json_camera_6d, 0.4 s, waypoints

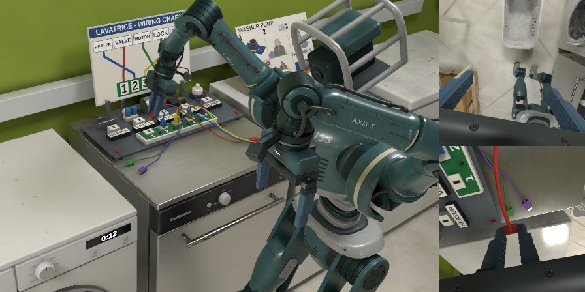R -213 -113 1847, -28 89 35, 63 45 -64, 19. L 109 96 1009, -8 85 53, -49 -49 72, 110. Base. Camera 1081, 8 -85 -53
{"right": {"position": [-0.213, -0.113, 1.847], "rotation": [0.725, -0.037, 0.688, 0.627, 0.448, -0.637], "gripper": 0.019}, "left": {"position": [0.109, 0.096, 1.009], "rotation": [-0.867, 0.204, -0.455, -0.493, -0.491, 0.718], "gripper": 0.110}, "base": [0.000, 0.000, 0.000]}

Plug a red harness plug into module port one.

{"right": {"position": [-0.231, -0.153, 1.922], "rotation": [0.777, -0.296, 0.556, 0.627, 0.451, -0.635], "gripper": 0.000}, "left": {"position": [0.108, 0.096, 1.009], "rotation": [-0.867, 0.204, -0.455, -0.493, -0.491, 0.718], "gripper": 0.110}, "base": [0.000, 0.000, 0.000]}
